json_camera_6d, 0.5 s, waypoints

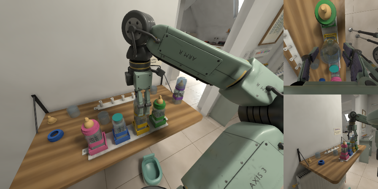R -6 40 376, 0 82 57, 29 55 -78, 72. Base. Camera 406, 0 -82 -57
{"arm": {"position": [-0.006, 0.040, 0.376], "rotation": [0.956, -0.165, 0.242, 0.293, 0.547, -0.784], "gripper": 0.072}, "base": [0.000, 0.000, 0.000]}

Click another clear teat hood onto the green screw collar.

{"arm": {"position": [0.015, -0.021, 0.364], "rotation": [0.952, -0.171, 0.253, 0.306, 0.545, -0.780], "gripper": 0.072}, "base": [0.000, 0.000, 0.000]}
